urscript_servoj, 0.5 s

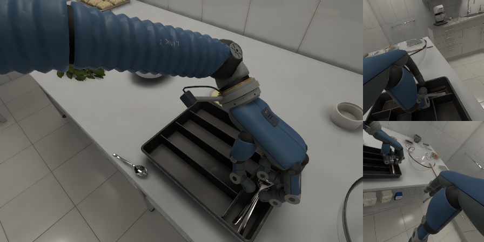R joints 144 3 48 113 91 46 -76, 599 43 238, 0 0 -100, 100 0 0, 154, tips 26 -17 196, 37 167 199, 7 168 200, -22 168 194. L joints 96 9 -26 33 -99 68 100, 909 313 66, -7 -34 -94, -77 62 -17, 0, tips 29 -57 176, 33 -91 179, 11 -71 109, -18 -66 96. Torso joints 326. Camera 743 155 521, 0 65 -76, 100 -4 -3
servoj([2.5144, 0.0506, 0.8423, 1.9801, 1.5888, 0.8096, -1.3320]) # right
rq_move(0) # right
set_thumb([0.026, -0.017, 0.196]) # right
set_index([0.037, 0.167, 0.199]) # right
set_middle([0.007, 0.168, 0.200]) # right
set_ring([-0.022, 0.168, 0.194]) # right
servoj([1.6818, 0.1529, -0.4533, 0.5711, -1.7205, 1.1951, 1.7517]) # left
rq_move(255) # left
set_thumb([0.029, -0.057, 0.176]) # left
set_index([0.033, -0.091, 0.179]) # left
set_middle([0.011, -0.071, 0.109]) # left
set_ring([-0.018, -0.066, 0.096]) # left
set_torso([0.326])

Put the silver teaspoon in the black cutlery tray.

servoj([2.5145, 0.0503, 0.8420, 1.9810, 1.5877, 0.8093, -1.3302]) # right
servoj([1.8892, 0.1097, -0.4369, 0.8891, -1.7288, 1.1196, 1.6690]) # left
rq_move(238) # left
set_thumb([0.029, -0.050, 0.176]) # left
set_index([0.031, -0.101, 0.179]) # left
set_middle([0.011, -0.072, 0.116]) # left
set_ring([-0.018, -0.064, 0.106]) # left
